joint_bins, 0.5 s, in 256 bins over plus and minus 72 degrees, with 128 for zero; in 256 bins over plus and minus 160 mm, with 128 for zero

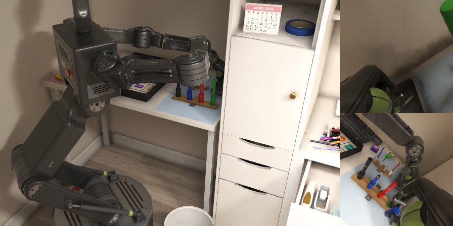R joints 117 58 -115 119 -89 46 -163, 449 -162 199, -1 0 -100, 71 70 0, 7, tips 15 35 124, 23 57 124, 6 57 125, -10 43 56, -22 42 51. L joints 75 -5 -78 32 69 -46 -12, 676 -52 46, 11 11 -99, -69 72 0, 0, tips 15 -38 125, 17 -58 126, 7 -44 68, -10 -41 61, -21 -40 56. Torso joints 351. Base. Camera -402 -1419 1006, 41 73 -55, 87 -49 0

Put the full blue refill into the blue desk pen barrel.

128 128 128 128 128 128 128 0 128 129 128 128 128 128 128 128 128 128 128 128 128 128 128 145 144 122 166 116 103 188 22 128 133 128 127 125 128 128 129 132 128 129 131 127 128 130 129 128 128 128
